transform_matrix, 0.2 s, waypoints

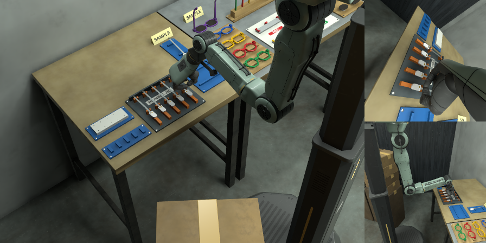R 533 -74 50, 9 -40 -91, 61 75 -26, 0, tips 22 48 128, 25 63 131, 8 53 78, -13 51 69. Base. Camera -288 944 1324, 43 -50 -75, -80 -60 -5
matrix: -0.788 0.610 0.089 0.533 0.534 0.747 -0.396 -0.074 -0.308 -0.264 -0.914 0.050; gripper: 0.000; thumb: 0.022 0.048 0.128; index: 0.025 0.063 0.131; middle: 0.008 0.053 0.078; ring: -0.013 0.051 0.069
base: 0.000 0.000 0.000

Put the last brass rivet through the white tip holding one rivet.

matrix: -0.769 0.632 0.095 0.533 0.594 0.761 -0.259 -0.075 -0.236 -0.142 -0.961 0.048; thumb: 0.024 0.051 0.127; index: 0.026 0.059 0.129
